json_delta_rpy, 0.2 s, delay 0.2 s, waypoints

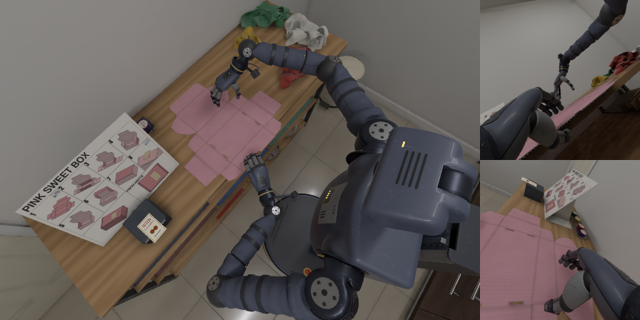R 622 -287 943, -6 13 -99, 63 77 6, 80, tips 15 -1 125, 21 94 126, 4 94 125, -13 95 121, -27 95 107. L 405 -102 876, 59 -59 -56, -39 39 -83, 40, tips 15 -19 124, 21 -74 125, 4 -74 125, -12 -75 122, -28 -77 109. Base. Camera 291 208 1749, 19 -31 -93, -90 -43 -4

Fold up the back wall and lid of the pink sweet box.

{"right": {"position": {"x": 8.6, "y": 24.3, "z": -15.7}, "rotation": {"roll": 1.1, "pitch": 3.8, "yaw": 10.3}, "thumb": {"thumb_x": 0.1, "thumb_y": 0.3, "thumb_z": 0.0}, "index": {"index_x": 0.0, "index_y": 0.2, "index_z": 0.0}, "middle": {"middle_x": 0.0, "middle_y": 0.1, "middle_z": 0.0}, "ring": {"ring_x": 0.0, "ring_y": -0.4, "ring_z": 0.3}, "little": {"little_x": -0.2, "little_y": 0.9, "little_z": 0.0}}, "left": {"position": {"x": 0.7, "y": 0.4, "z": 0.9}, "rotation": {"roll": 0.0, "pitch": 0.1, "yaw": 0.0}, "grip": 0.40, "thumb": {"thumb_x": -0.2, "thumb_y": -0.6, "thumb_z": -0.4}, "little": {"little_x": 0.1, "little_y": -0.2, "little_z": 0.0}}}
